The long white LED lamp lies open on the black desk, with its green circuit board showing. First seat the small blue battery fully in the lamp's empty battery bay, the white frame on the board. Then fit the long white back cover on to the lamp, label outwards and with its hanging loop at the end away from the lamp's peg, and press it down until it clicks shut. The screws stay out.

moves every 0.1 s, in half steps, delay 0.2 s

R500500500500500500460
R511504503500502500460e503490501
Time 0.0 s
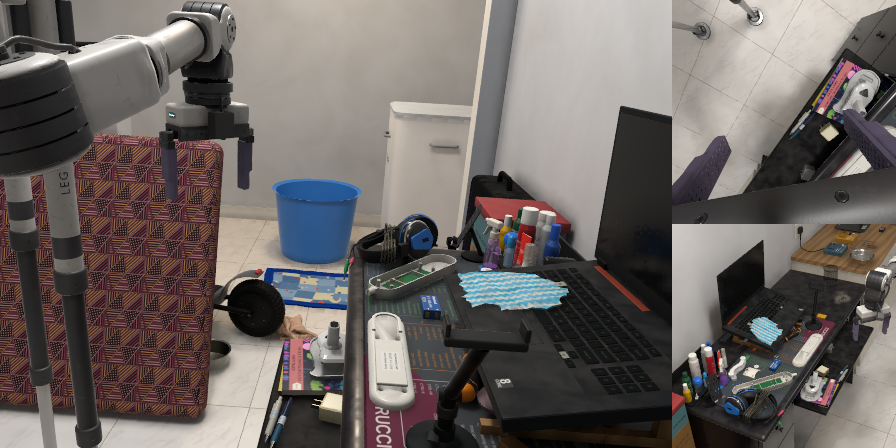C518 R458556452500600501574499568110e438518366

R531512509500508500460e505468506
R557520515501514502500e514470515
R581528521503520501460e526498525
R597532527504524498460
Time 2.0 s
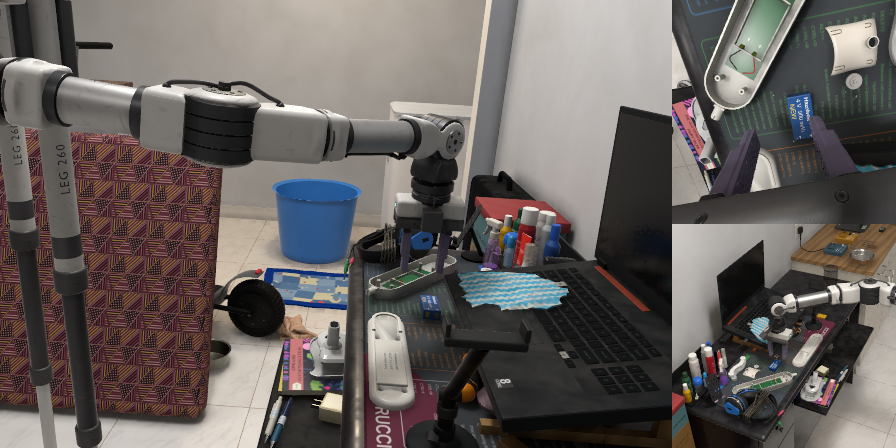C518 R547596475499600507600501498050e468529428

hold
R503502501
hold
hold
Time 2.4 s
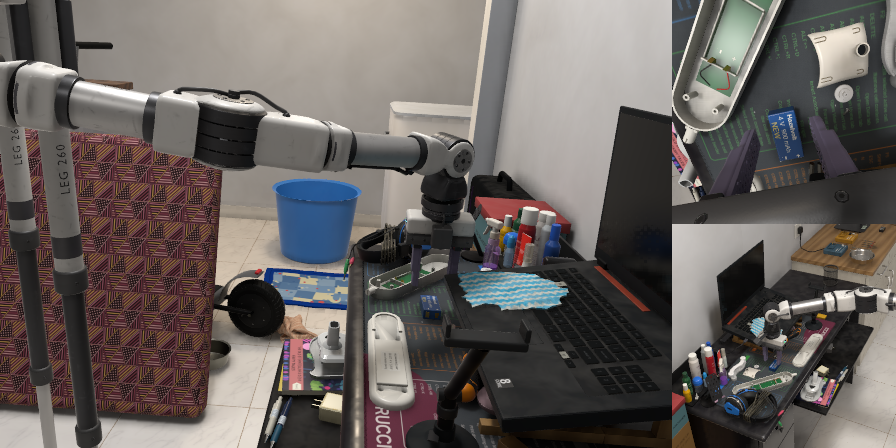C518 R550600476500600507600500496050e468530433

R499510494498502501500
R496526484
R495536482497502499500
R497538486
R499528494
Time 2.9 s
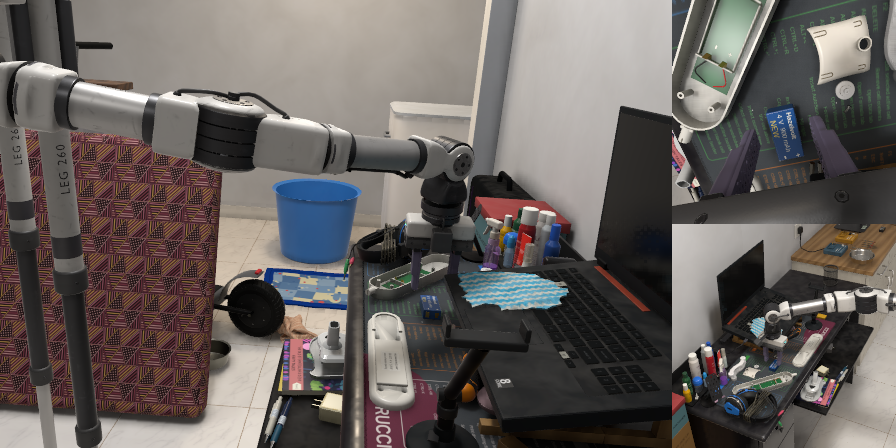C518 R549604474500600506600500495050e468532432

hold
hold
R498500501500500500460
R498500501500500500460
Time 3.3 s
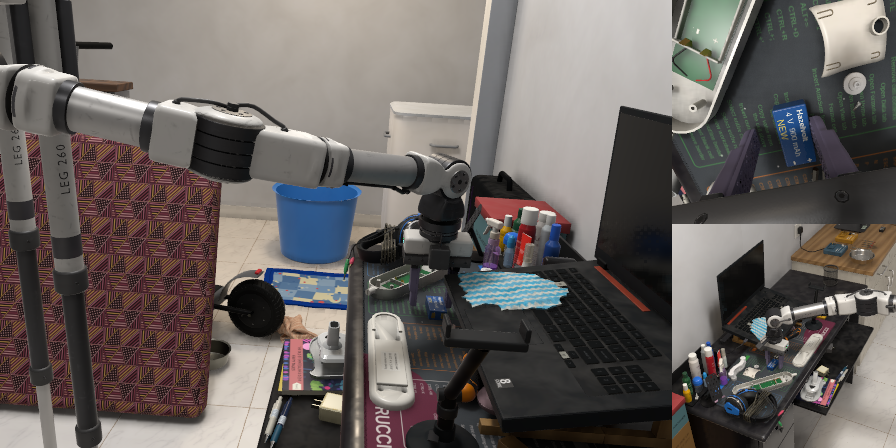C518 R549608472501600505600500495050e468534432

R498500501500500500460
hold
R500500500501500502466
hold
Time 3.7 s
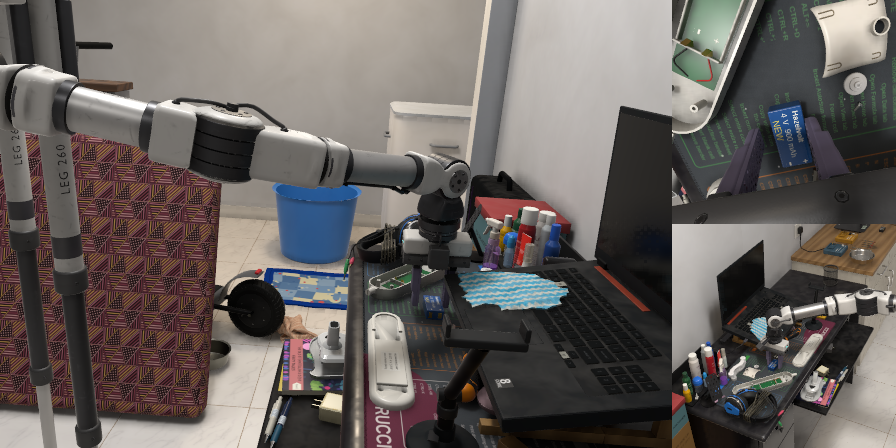C518 R549608472501600505600499495030e468534431

hold
R499490503500502500500
R497474508500508500500
R498460517500516500500
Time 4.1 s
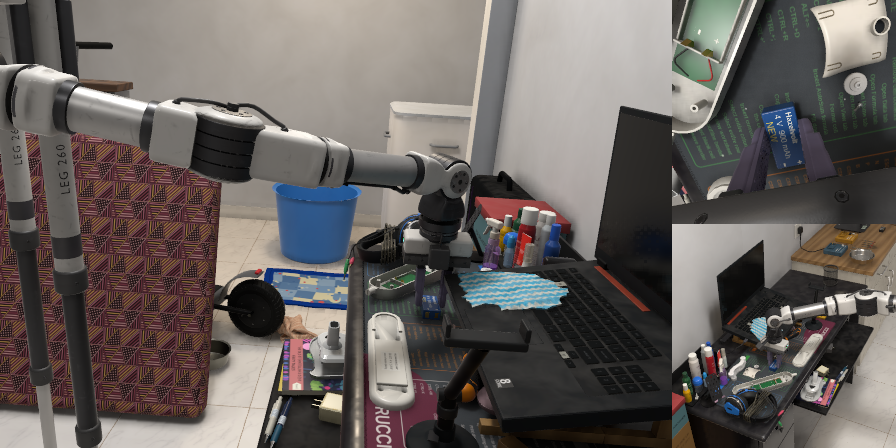C518 R549608473500600506600500495029e468534432

R496454527500524500500
R492466538500528500500
R492482545500532500500
R490494550500534500500
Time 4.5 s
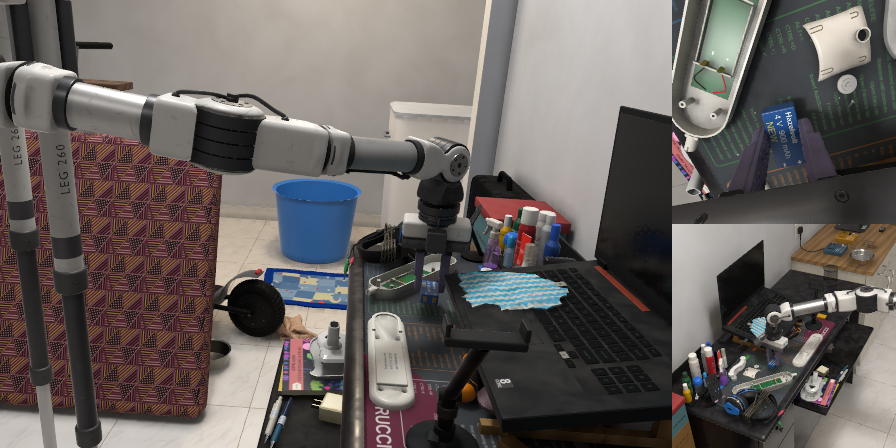C518 R548600477501600506598500481029e468530432

R490500550500536500500
R491502552500536500500
R492502549500534500500
R492500549500534500500
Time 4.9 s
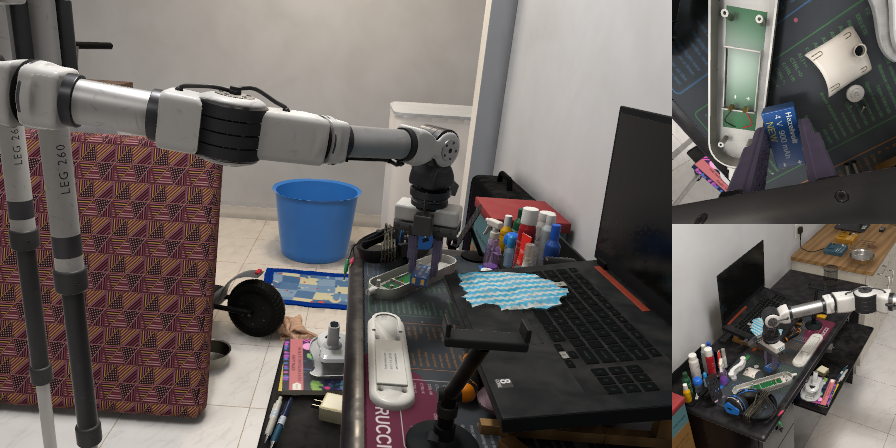C518 R546599488502600505590500457029e468529439

R491500548500532500500
R492500540500528500500
R495500530500520500500
R498500517502510499500
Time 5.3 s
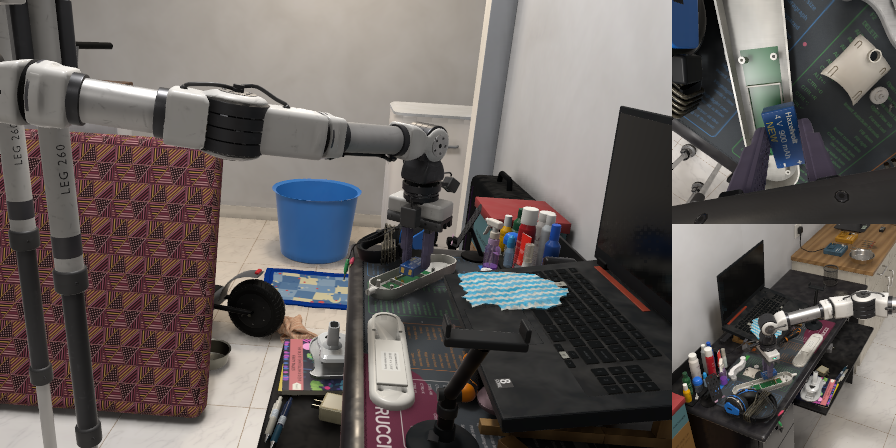C518 R545599497503600504579500438029e468529445

R498500505502504499500
R500500500
hold
hold
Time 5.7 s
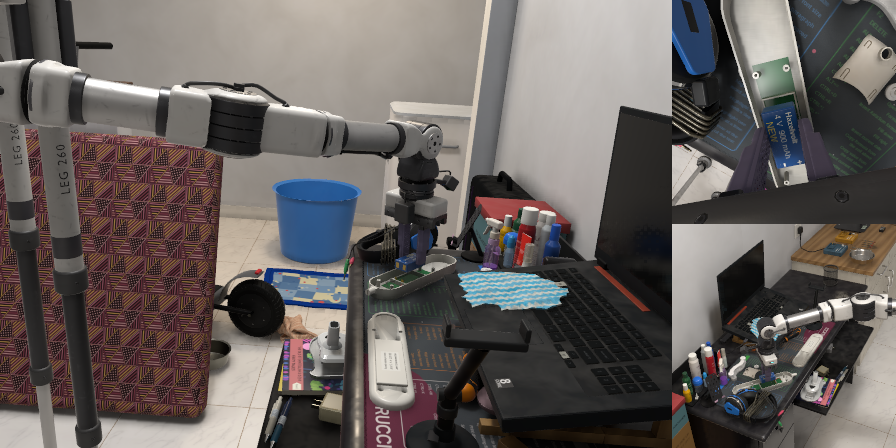C518 R544599501504600504572500431029e468529448

R500508500498500501500
R498522501498498501500
R498530501498498501500
R500526500
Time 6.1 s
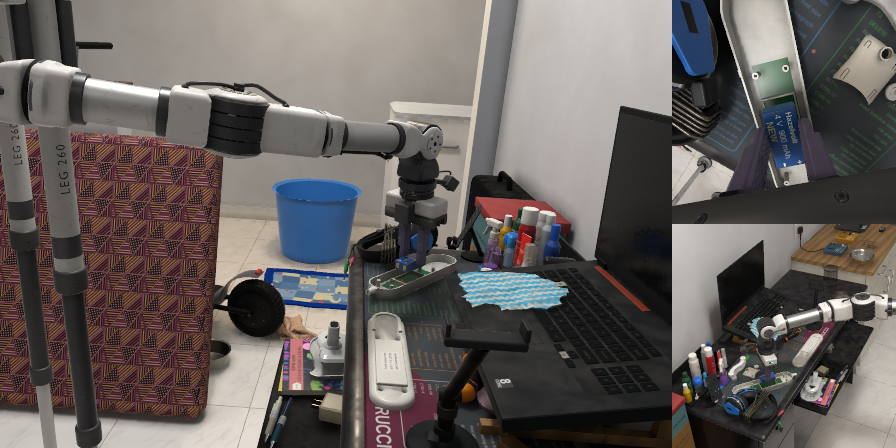C518 R544600501504600504572500431029e467530449

R500520500
R500520500
R500514500
R500506500
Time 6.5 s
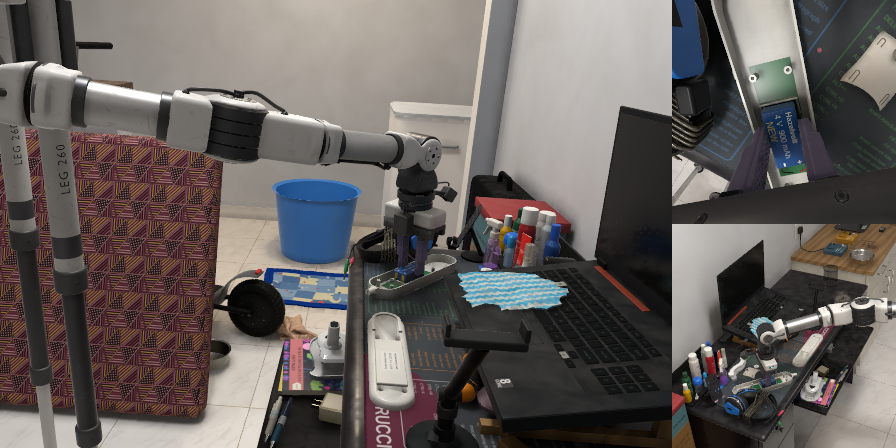C518 R544606501503600503572500431029e466533452

hold
hold
hold
hold
R500502500
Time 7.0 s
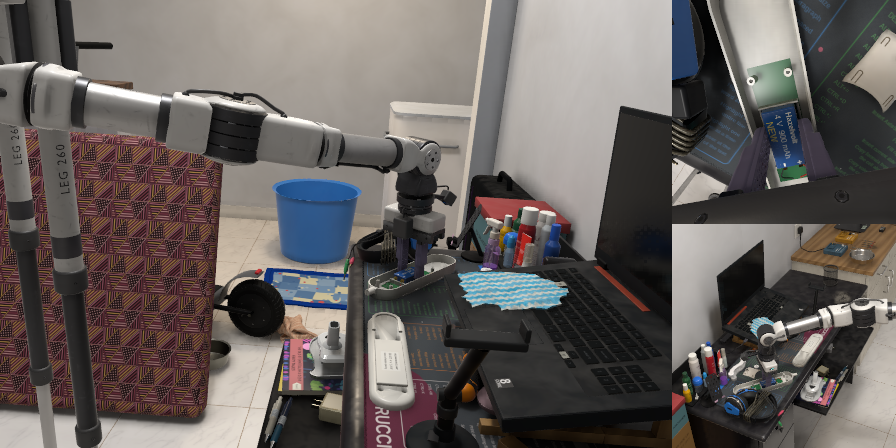C518 R544606501503600503573500431029e466533452

R500500500500500500510
R500500500500500500504
R500496500
R500480500
R500462500
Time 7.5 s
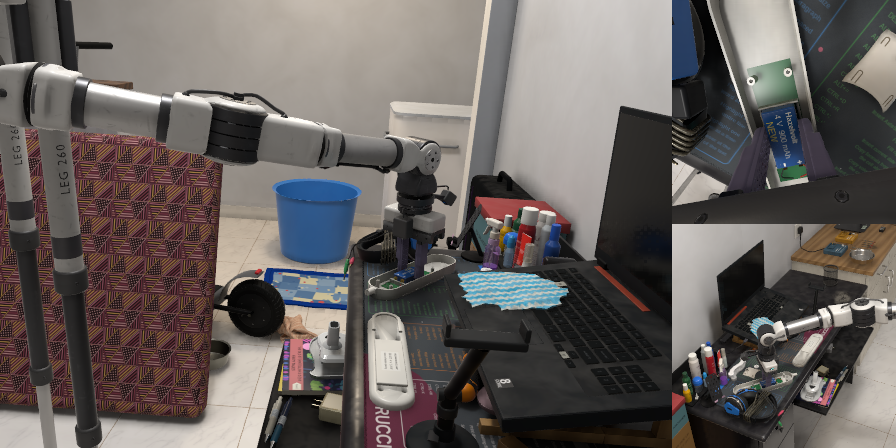C518 R544606501503600503572500431029e466533452

R500456500
R500460500
R499476498
hold
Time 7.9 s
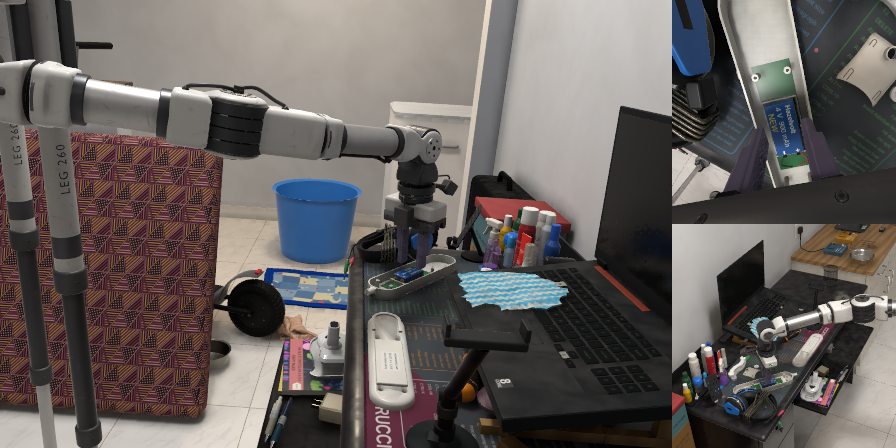C518 R544600501504600503573499431033e467530450

hold
R501500502
hold
hold
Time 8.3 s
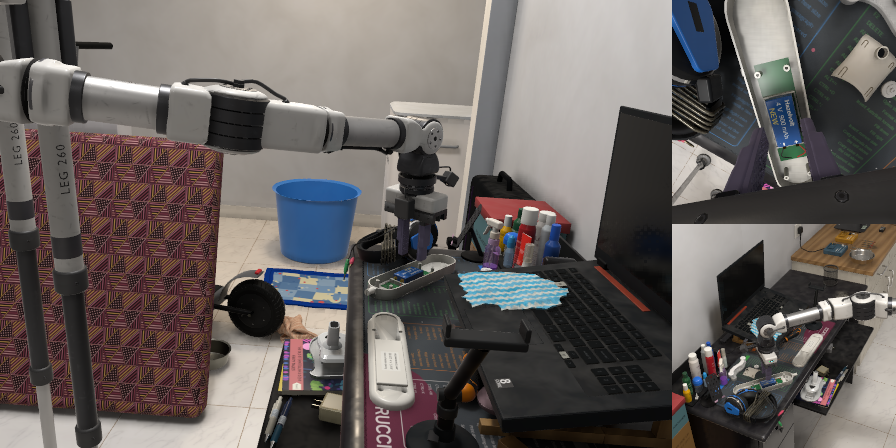C518 R544597501503600503572500431033e468528449

R500496496500494500540
R497494490500486500540
R495490482500476500540
R494486476500468500540
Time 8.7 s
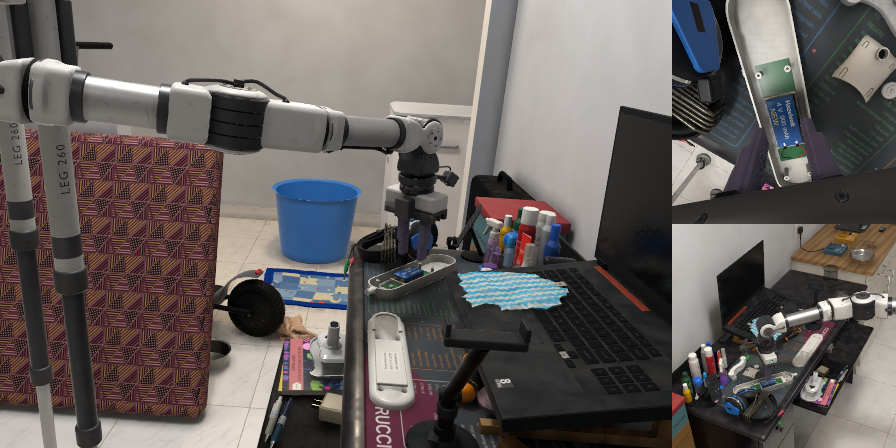C518 R544596501503600503575500433033e468528447

R492484468500466500540
R491488460501464502500e504502446
R487494444499466503500e498508431
R485502427498470501500
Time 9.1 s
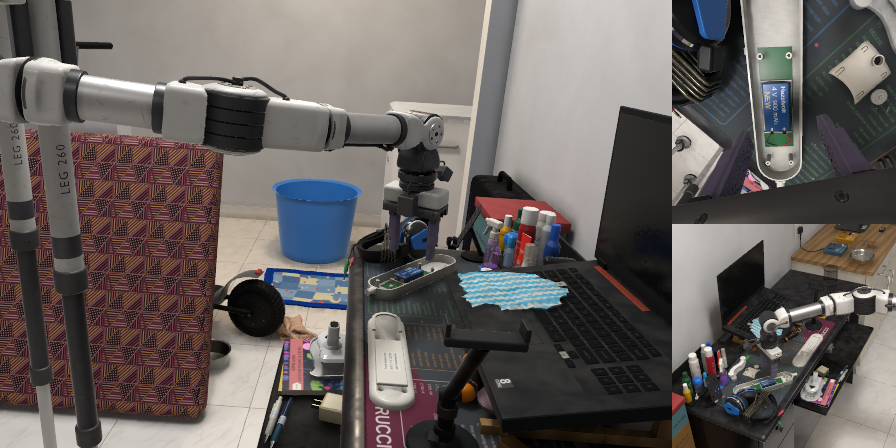C518 R542593495503600504588499452077e469527437

R481508411500476500500
R478516401501482502500
R478518396501486502500
R477520399501486502500
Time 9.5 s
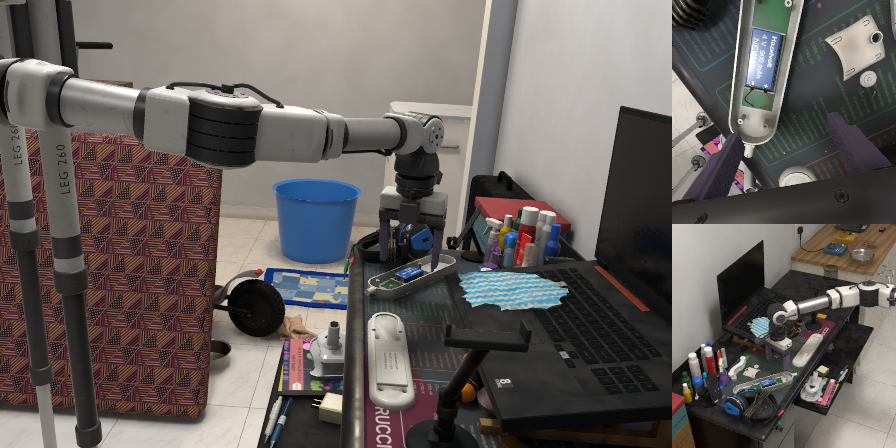C518 R539594481502600504595499470081e468528422

R477520399500486500500
R479518398498486501500
R478518396499486503500
R479518398501486502500
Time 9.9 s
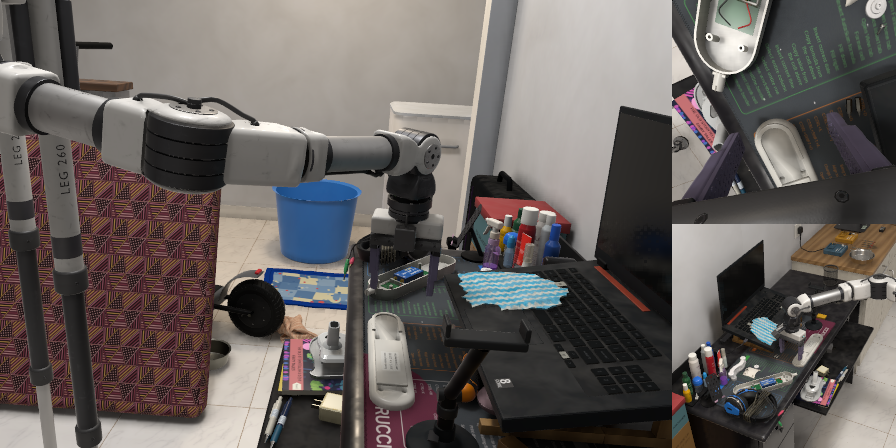C518 R534598457502600505598499482081e460531397

R478518401500488500500
R480516409500488500500
R484514430500490500500
R491510453498494501500
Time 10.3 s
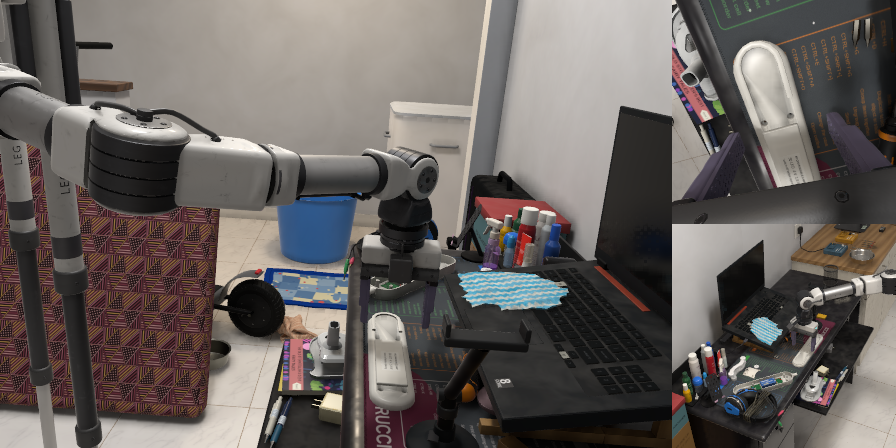C518 R529602435501600505600500492081e451533383

R496504475
hold
hold
hold
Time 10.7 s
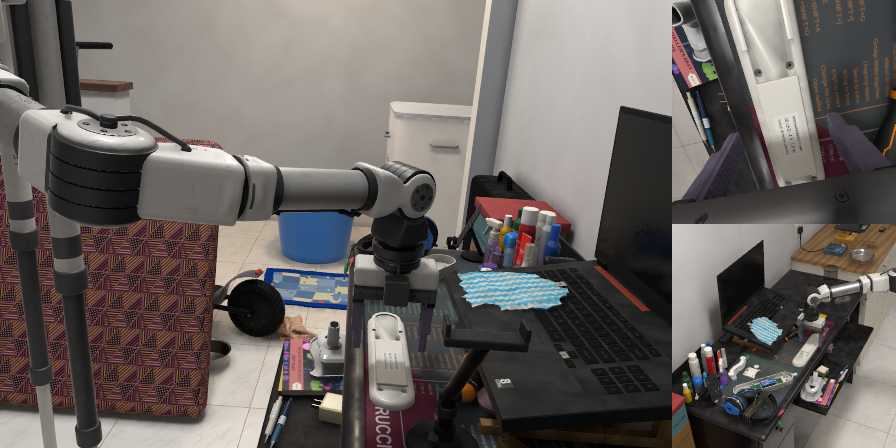C518 R527603426500600505600500496081e449533379

R503514505
R505528509
R505534509
R503528505
R499518503
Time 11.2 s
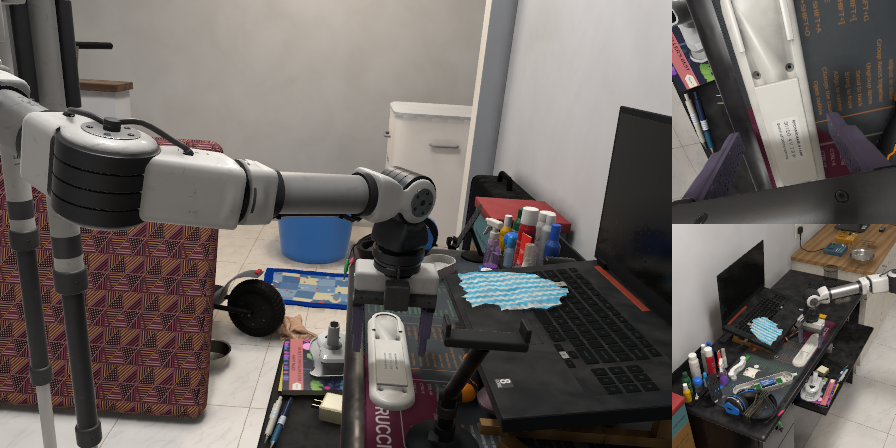C518 R528607428500600504600500496081e450535381

hold
R500500500
hold
hold
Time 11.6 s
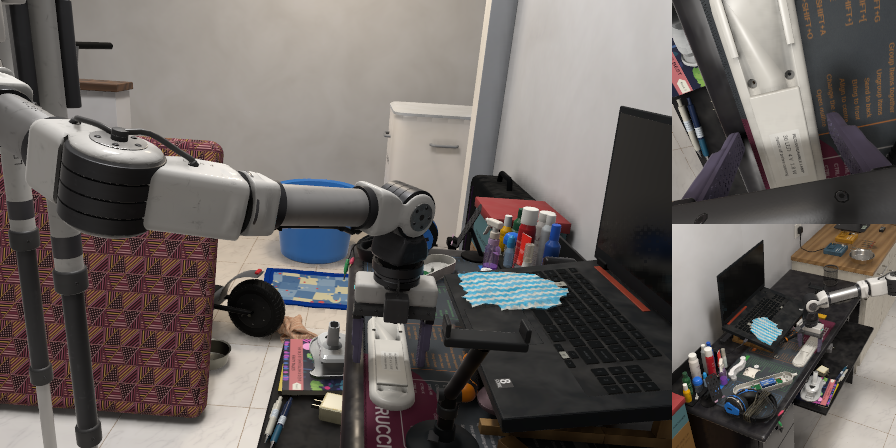C518 R528610428500600504600500496081e450536382

hold
R500500500503500501460
R500500500503500501460
R500500500500500500460
R500500500500500500460
R500500500500500500460
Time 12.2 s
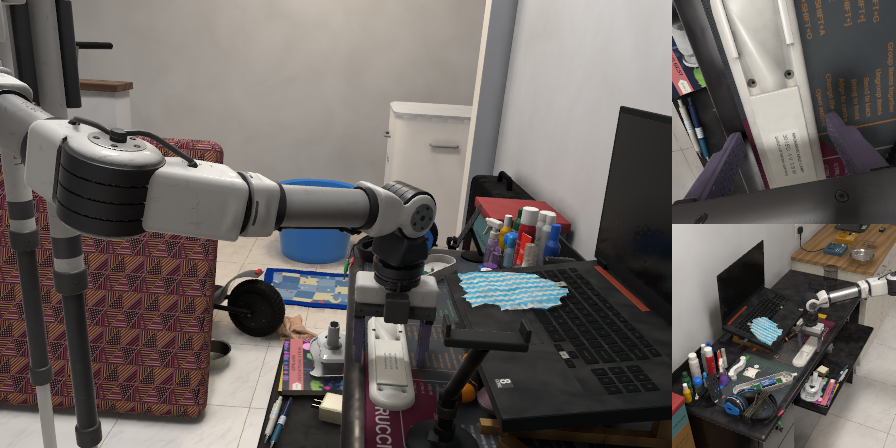C518 R528610428500600505600500496064e450536382

R500500500500500500490
R502492504500502500490
R502476508500502500490
R503458519500504500500
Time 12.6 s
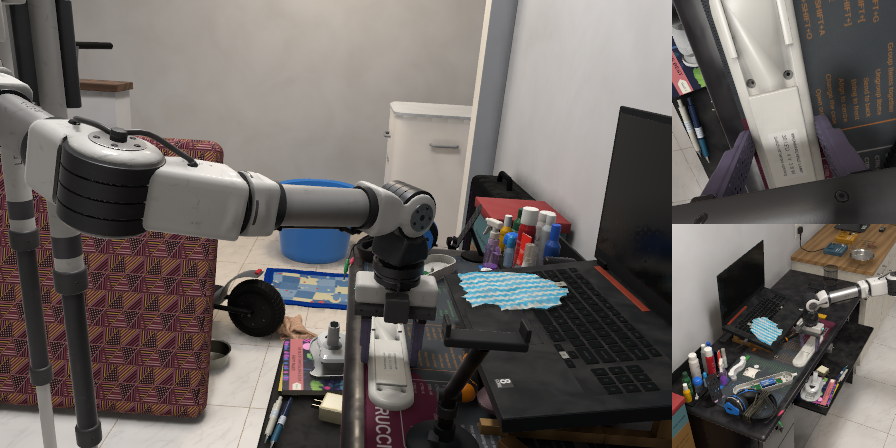C518 R528609428500600505600500495059e450536382

R505448531500506500500
R510454551500512500500
R516472575500520500500
R520486591498526501500
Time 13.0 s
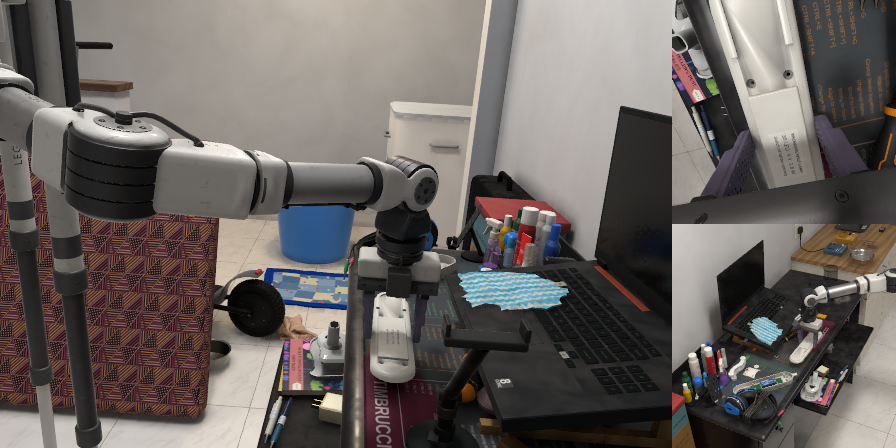C518 R529601433501600505600500491059e451532383

R522492599500528500500
R521494602500530500500e535504577
R521496602499530498500e533506582
R521500602499528498500
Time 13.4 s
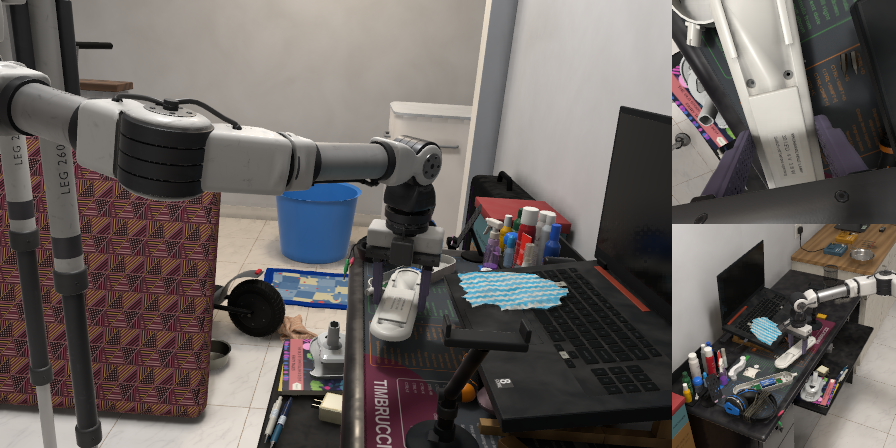C518 R534598456501600505595501469059e461531399

R524502603501528497500
R524504603502528499500
R521506602500528500500
R522508599499528498500
